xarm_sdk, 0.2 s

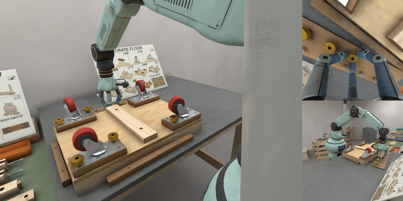R 619 28 28, 0 -1 -100, -9 100 -1, 24, tips 0 -20 146, 17 10 146, -17 9 146. Base. Camera -81 286 352, 76 -53 -39, -59 -81 -5
arm.set_servo_cartesian([618.9, 27.5, 27.6, -179.7, 0.0, -174.9])
arm.set_gripper_position(141)
arm.move_thumb(0.0, -20.3, 146.1)
arm.move_index(17.5, 10.1, 146.3)
arm.move_middle(-16.5, 9.3, 146.4)
base.move(0.0, 0.0, 0.0)

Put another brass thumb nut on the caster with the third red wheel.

arm.set_servo_cartesian([618.9, 27.5, 27.8, -179.7, 0.0, -174.9])
arm.set_gripper_position(54)
arm.move_thumb(0.0, -14.8, 143.6)
arm.move_index(9.6, 5.5, 142.6)
arm.move_middle(-10.1, 5.7, 143.1)
base.move(-0.1, -0.1, 0.0)
